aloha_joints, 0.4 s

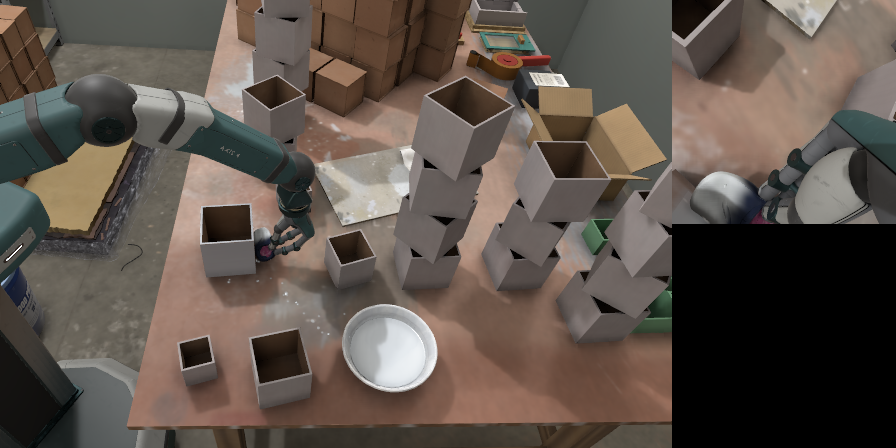R joints -50 71 60 49 12, 426 468 832, -48 -37 -80, 63 49 -60, 0, tips 12 36 124, 23 45 124, 5 49 126. Torso joints 711. Base. Camera 780 -154 1709, -23 63 -74, 91 42 8
[-0.871, 1.234, 1.056, 0.852, 0.215, 0.00, 0.012, 0.036, 0.124, 0.023, 0.045, 0.124, 0.005, 0.049, 0.126, 0.711, 0.000, 0.000, 0.000]

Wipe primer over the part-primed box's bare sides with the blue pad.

[-0.900, 1.314, 0.991, 0.836, 0.244, 0.00, 0.017, 0.053, 0.118, 0.020, 0.038, 0.121, 0.004, 0.042, 0.122, 0.711, 0.000, 0.000, 0.000]
